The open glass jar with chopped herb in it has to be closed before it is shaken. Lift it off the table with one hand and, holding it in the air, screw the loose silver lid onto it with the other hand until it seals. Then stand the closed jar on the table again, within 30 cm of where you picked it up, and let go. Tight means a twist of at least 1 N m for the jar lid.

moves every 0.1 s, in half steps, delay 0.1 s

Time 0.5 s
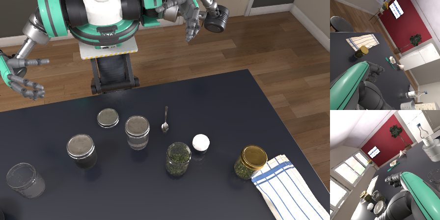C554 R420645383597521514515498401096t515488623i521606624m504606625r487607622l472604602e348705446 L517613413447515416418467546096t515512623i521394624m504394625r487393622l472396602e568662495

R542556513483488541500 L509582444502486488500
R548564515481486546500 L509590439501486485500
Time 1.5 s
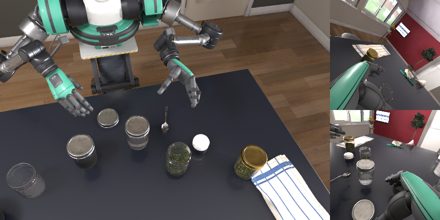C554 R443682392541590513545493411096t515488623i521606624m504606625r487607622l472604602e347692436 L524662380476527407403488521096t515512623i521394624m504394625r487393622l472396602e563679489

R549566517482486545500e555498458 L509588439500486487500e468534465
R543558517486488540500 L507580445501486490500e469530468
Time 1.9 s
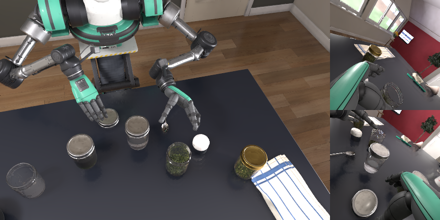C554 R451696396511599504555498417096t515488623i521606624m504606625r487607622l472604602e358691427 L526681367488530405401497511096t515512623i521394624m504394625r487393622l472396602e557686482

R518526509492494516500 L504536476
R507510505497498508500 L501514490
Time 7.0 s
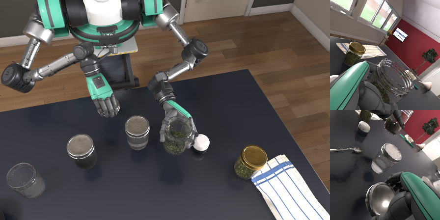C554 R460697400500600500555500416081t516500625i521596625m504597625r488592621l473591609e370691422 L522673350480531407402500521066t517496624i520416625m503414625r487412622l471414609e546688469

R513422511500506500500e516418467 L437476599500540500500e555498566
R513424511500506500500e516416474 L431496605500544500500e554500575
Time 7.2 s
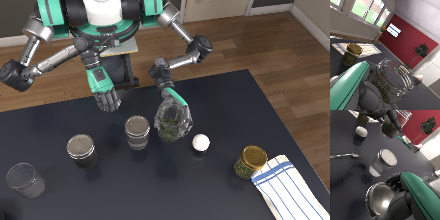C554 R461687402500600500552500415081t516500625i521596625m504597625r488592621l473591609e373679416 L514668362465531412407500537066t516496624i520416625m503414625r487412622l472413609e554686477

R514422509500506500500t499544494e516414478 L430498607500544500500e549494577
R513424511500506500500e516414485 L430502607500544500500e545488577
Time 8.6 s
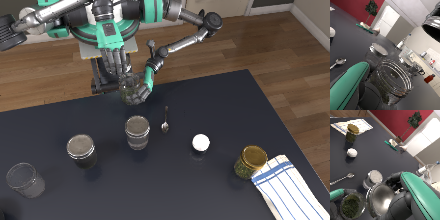C554 R472650409500600499537499407081t514500625i521595625m504597625r488592621l473591609e384633417 L477695413414531459457500590066t515496624i521416625m504414625r487412622l473413609e567684516

R498498499 L500498500501500498500
Rt503545494
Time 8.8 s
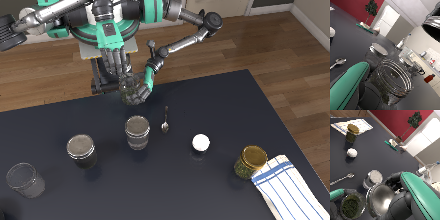C554 R472651409500600499537499407081t514500625i521595625m504597625r488592621l473591609e384633417 L477695413414531459457500590066t515496624i521416625m504414625r487412622l473413609e567684516

hold
hold
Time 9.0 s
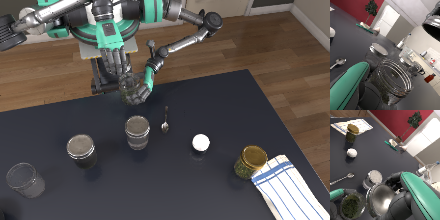C554 R472650409500600499537499407081t514500625i521596625m504597625r488591621l473591609e384633417 L477695413414531459457500590066t515496624i521416625m504414625r487412622l473413609e567684515

hold
hold
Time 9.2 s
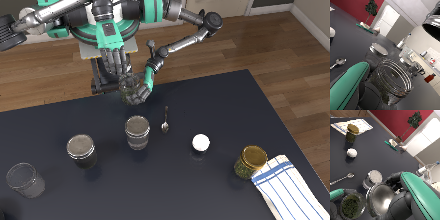C554 R472650409500600499537499407081t515500625i521596625m504597625r488591621l473591609e384633417 L477695413414531459457500590066t515496624i521416625m504414625r487412622l473413609e567684515

R509522510e499492504
R517544519e501490504
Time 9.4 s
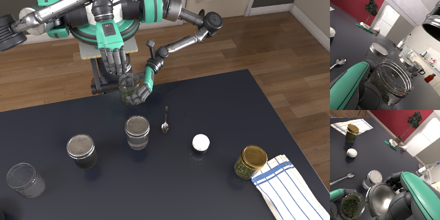C554 R473652409500600499537499407081t515500625i521596625m504597625r488591621l473591609e384633417 L477695413414531459457500590066t515496624i521416625m504414625r487412622l473413609e567684515

R523560525e507502498
R525564526
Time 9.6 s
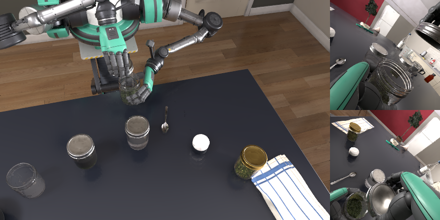C554 R474656411500600499537499407081t515500625i521596625m504597625r488591621l473591609e384632417 L477695413414531459457500590066t515496624i521416625m504414625r487412622l473413609e567684515

R523566525
R520564522 Lt501457493r501507500l500505501
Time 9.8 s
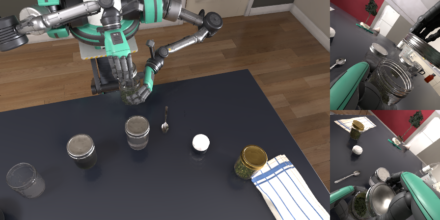C554 R477663414500600499537499407081t515500625i521596625m504597625r488591621l473591609e386633417 L477695413414531459457500590066t515496624i521416625m504414625r487412622l473413609e567684515

R512554515
R504542506
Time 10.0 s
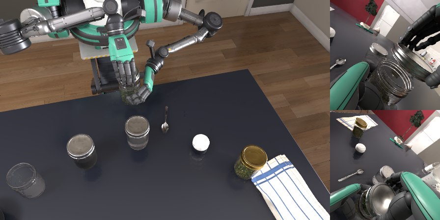C554 R479670416500600499537499407081t515500625i521596625m504597625r488591621l473591609e387635416 L477695413414531459457500590066t515496624i521416625m504414625r488412622l473413609e567684515

R500524500
R499508502
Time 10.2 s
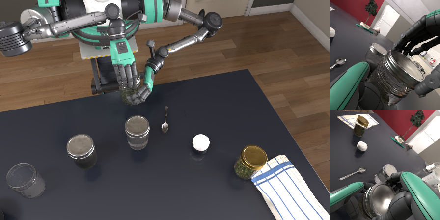C554 R479674416500600499538499407081t515500625i521596625m504597625r488591621l473591609e388637415 L477695413414531459457500590066t515496624i521416625m504414625r488412622l473413609e567684515

hold
hold
hold
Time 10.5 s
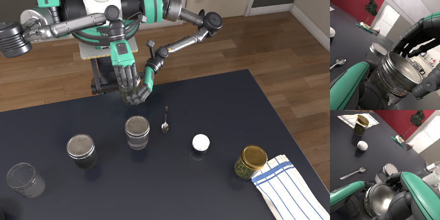C554 R479674416500600499537499407081t515500625i521596625m504597625r488591621l473591609e388638415 L477695413414531459457500590066t515496624i521416625m504414625r488412622l473413609e567684515

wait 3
R500500500
R498504499500502500500
R498508499
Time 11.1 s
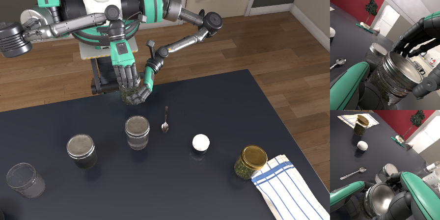C554 R479674416500600499537499407081t515500625i521596625m504597625r488591621l473591609e388638415 L477695413414531459457500590066t515496624i521416625m504414625r488412622l473413609e567684515

R499510502
R499510502t503545495m501485500r500493501
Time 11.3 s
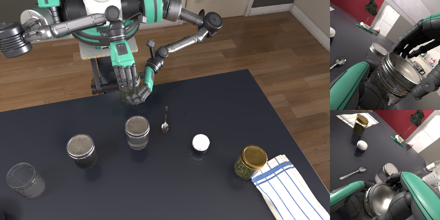C554 R479676416500600499537499407081t515500625i521596625m504597625r488591621l473591609e388638415 L477695413414531459457500590066t515496624i521416625m504414625r488412622l473413609e567684515

R499510502
R500510500
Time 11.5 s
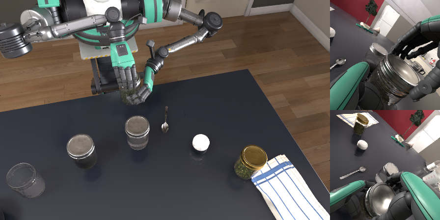C554 R479676416500600499537499407081t515500625i521596625m504597625r488591621l473591609e388638415 L477695413414531459457500590066t515496624i521416625m504414625r488412622l473413609e567684515

R500510500
R499510502
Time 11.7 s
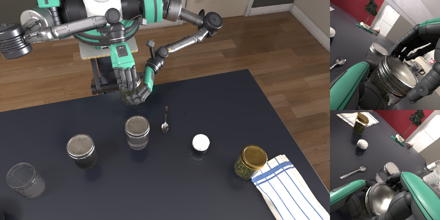C554 R479678416500600499537499407081t516500625i521596625m504596625r487590622l473591609e388639414 L477695413414531459457500590066t515496624i521416625m504414625r488412622l473413609e567684515

R499512502
R499512502 Lt503457493r500506499l500505501
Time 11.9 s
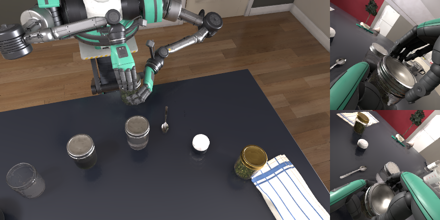C554 R479678416500600499537499407081t516500625i521596625m504596625r487590622l473591609e388639414 L477695413414532459457500590066t514496624i521416625m504414625r488412622l473412609e567684515

R499498502 L499496502
Rt501545494r501496500 L499496502
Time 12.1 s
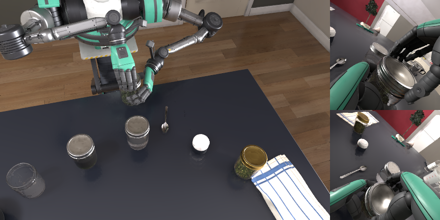C554 R479679416501600499537499407081t516500625i521596625m504596625r487590622l473591609e388640414 L477695413414532459457500590066t513496624i521416625m504414625r488411622l472412609e567684515

hold
hold
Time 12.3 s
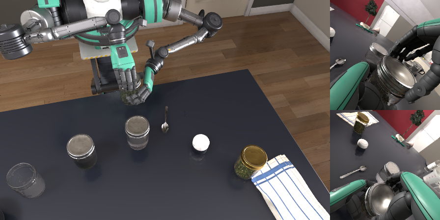C554 R479678416500600499537499407081t516500625i521596625m504596625r487590622l473591609e388639414 L477695413414531459457500590066t515496624i521416625m504414625r487411621l472412609e567684515

hold
hold
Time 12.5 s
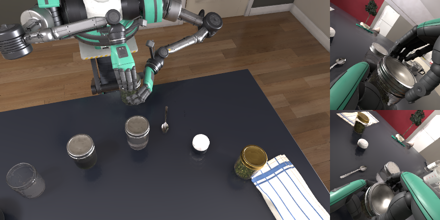C554 R479678416500600499537499407081t516500625i521596625m504596625r487590622l473591609e388639414 L477695413414531459457500590066t515496624i521416625m504414625r487411621l472412609e567684515

Rt500544494
R500500500500504500500
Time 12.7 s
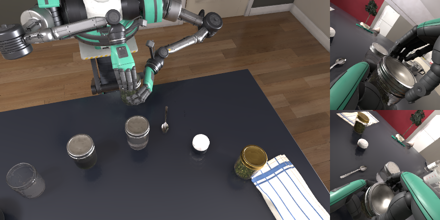C554 R479678416500600499537499407081t516500625i521596625m504596625r487590622l473591609e388639414 L477695413414531459457500590066t515496624i521416625m504414625r487411621l472412609e567684515

R500500500500520500500
R500502500500542500500e537482505
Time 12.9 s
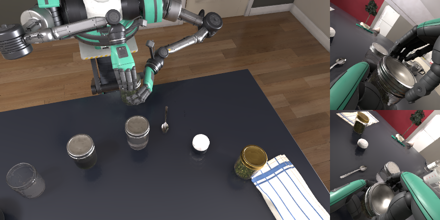C554 R479678416500600499536499407081t516500625i521596625m504596625r487591622l473591609e388639414 L477695413414531459457500590066t515496624i521416625m504414625r487411621l472412609e567684515

R502502501500564500500e553448519 Lt504457493r501507500
R501504503502580501500e564412540
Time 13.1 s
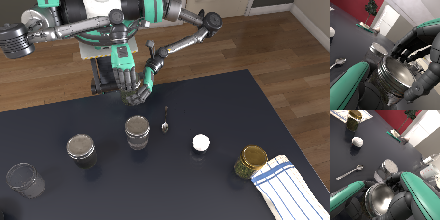C554 R479678416500600500523500403081t514500625i522596625m504596625r487591622l473591609e392638415 L477695413414532459457500590066t515496624i521416625m504414625r487412621l472412609e567684515

R501504503502594501500e575398559
R499502502500604500500e583404572
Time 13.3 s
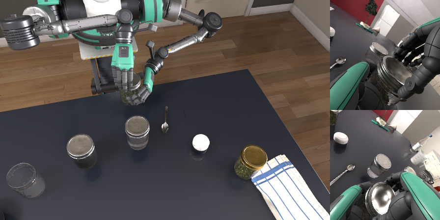C554 R479679416500600500495500400081t514500625i522596625m504596625r487591622l473591609e398629419 L477696413414532459457500590066t515496624i521416625m504414625r488412621l472413609e567684515

R500502500500608500500e585436566
R501502498500606500500e579476545
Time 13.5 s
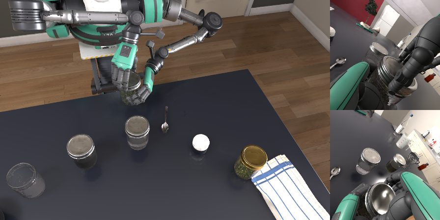C554 R479679416500600500459500409081t514500625i522596625m504596625r487591622l473591609e406619426 L477695413414531459457500590066t515496624i521416625m504414625r488412621l472413609e567684515

R501502498500606500500e566528505
R498504499502606501500e554534498
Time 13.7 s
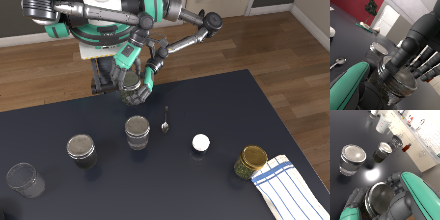C554 R479679416500600499422499438081t514500625i522596625m504596625r487591622l473591609e418617431 L477695413414531459457500590066t515496624i521416625m504414625r488412621l472413609e567684515

R496506499503606499500e550514514
R498504499501606498500e542498526
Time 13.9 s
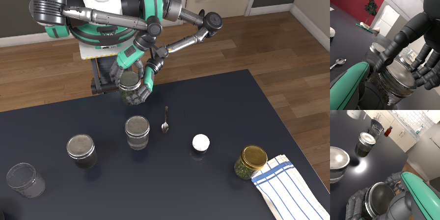C554 R479679416499600500404499472081t514500625i522596625m504596625r487591622l473591609e423619433 L477695413414532459457500590066t515496624i521416625m504414625r488412621l473413609e567684515

R499502502501608498500t504544494i497473499e529500519
R499502502501608498500
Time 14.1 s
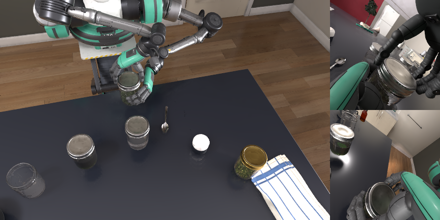C554 R479679416499600499400499510081t514500625i522596625m504596625r487591622l473591609e426619435 L477695413414532459457500590066t515496624i521416625m504414625r488412621l473413609e567684515

R498502499501606498500e487528470
R496504499503606497500e458542445
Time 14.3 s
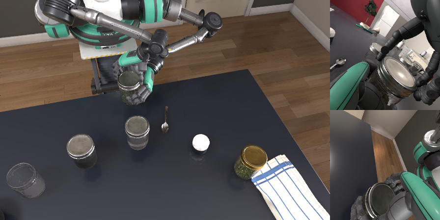C554 R479679416499600499411499546081t515500625i521596625m504596625r487591622l473591609e426621433 L477695413414532459457501590066t515496624i522416625m504414625r488412621l473412609e567684515

R496502499501608496500e436538441
R496500499501606498500
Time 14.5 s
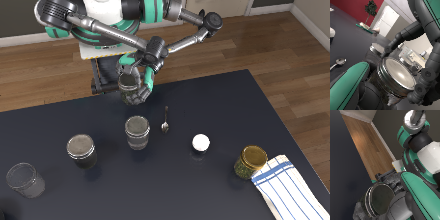C554 R479679416499600500428499569081t515500624i521596625m504596625r487591622l473591609e424624430 L477695413414532459457501590066t515496624i522416625m504414625r488412621l473412609e567684515

R497500501501602498500
R499500504501598498500 Lt505457493i499524496l499505501
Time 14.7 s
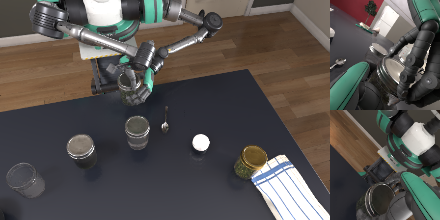C554 R478679416499600501467499594081t515500624i521596625m504596625r487591622l473591609e413625424 L477695413414531459457501590066t515496624i522416625m504414625r488412621l473412609e567684515

R497500501499590497500
R497500501499582497500e418486492
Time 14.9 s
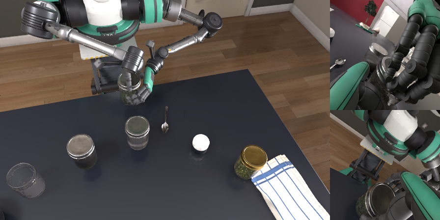C554 R478679416499600501493499600081t515500624i520596625m504596625r487591622l473591609e409624423 L477695413414531459457501590066t515496624i522416625m504414625r488412621l473413609e567684515

R497500501499570497500
R497500501499560497500
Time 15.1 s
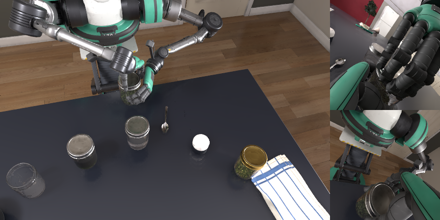C554 R478679416499600501522499597081t515500624i520596625m504596625r487591622l473591609e401623423 L477695413414531459457501590066t516496624i521416625m504414625r488412621l472413609e567684515

R499500502499552497500
R499500502498546499500
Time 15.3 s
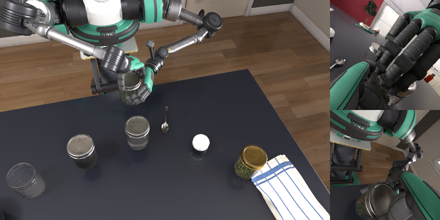C554 R478679416500600501548499588081t515500624i520596625m504596625r487591622l473591609e393620423 L477695413414531459457501590066t516496624i521416625m504414625r488412621l472413609e567684515

R497500501498540499500 L502498501
R497500501499536497500
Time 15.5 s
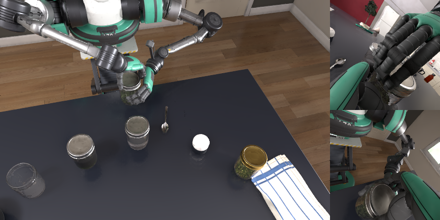C554 R478679416500600501558500581081t515500624i520596625m504596625r487591622l473591609e391619424 L477695413414531459457501590066t516496624i521416625m504414625r488412622l472413609e567684515

R497500501499534497500
R499500502500534500500
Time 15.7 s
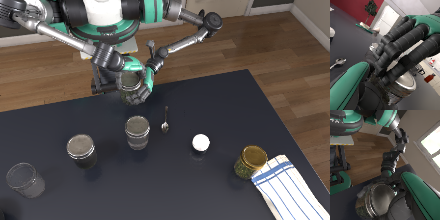C554 R478679416500600501568499573081t514500624i520596625m504596625r487591622l473591609e388617425 L477695413414531459457501590066t517496624i521416625m504414625r488412622l472413609e567684515

R499500502500534500500
R499500502498536499500t509545495i498474500
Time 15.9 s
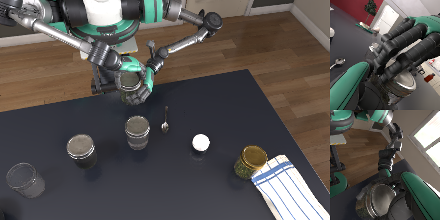C554 R478679416500600501576499565081t511500624i521595625m504596625r487591622l473591609e386616427 L477695413414531460458500591066t516496624i521416625m504414625r488412622l472413609e567684515

R500500500498536499500
R500498500498534499500t514545495
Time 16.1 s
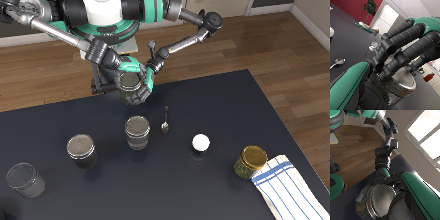C554 R478680416500600501585499553081t508500624i522595625m505597626r488592622l473591609e382613429 L477695413414531461458500591066t516496624i521416625m504414625r488412622l472413609e567683515

R500498500500528500500e486488514
R500498500500522500500t517545495i495474500m498484499 L500498500501494498500t503457493l501505501
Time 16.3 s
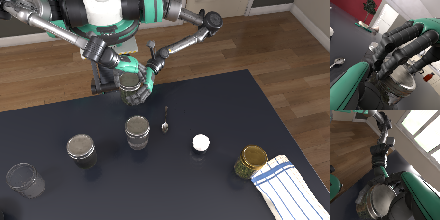C554 R478680417501600501590499544081t507500624i523595625m506597626r488592622l473591609e381612430 L477695413413531461459500591066t516496624i521416625m504414625r488412622l472413609e567683515

R501500498497518501500t519545495e491494507 L500498500
R500498500497518501500
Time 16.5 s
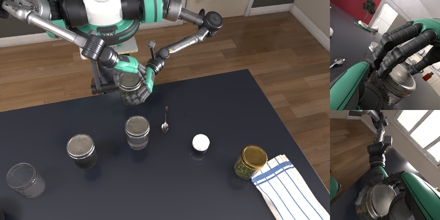C554 R478680417501600501591499541081t507500624i524595625m506597626r488592622l473591609e381612430 L477695413413531461459500591066t516496624i521416625m504414626r488412622l472413609e568683515

R500498500500518500500t521545494
R499498502500500500500 L499498502500500500500
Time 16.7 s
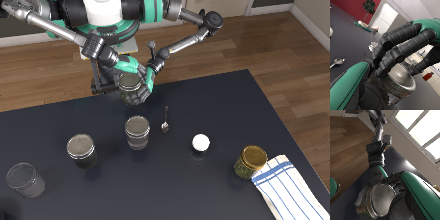C554 R478680417501600500593499537081t507500624i524595625m506597626r488592622l473591609e380612431 L477695413413531462460500592066t515496624i521416625m504414626r488412622l473413609e568683515

Rt523546494m498484499r500494500
L501498498501492498500
